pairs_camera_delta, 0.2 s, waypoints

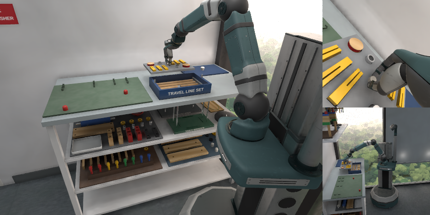R 44 -269 1183, 0 86 50, -42 -46 78, 3, tips 15 34 124, 16 61 125, 7 45 63. Base. Camera 460, 1 -87 -49

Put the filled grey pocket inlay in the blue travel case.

position x=+22 y=+22 z=-42 rotation rx=-0.3 ry=+0.1 rz=-0.3 grip=-3 thumb thumb_x=+3 thumb_y=+25 thumb_z=-10 index index_x=+5 index_y=-23 index_z=-10 middle middle_x=+0 middle_y=+0 middle_z=+0 | base forward=+0 left=+0 turn_left=+0.0
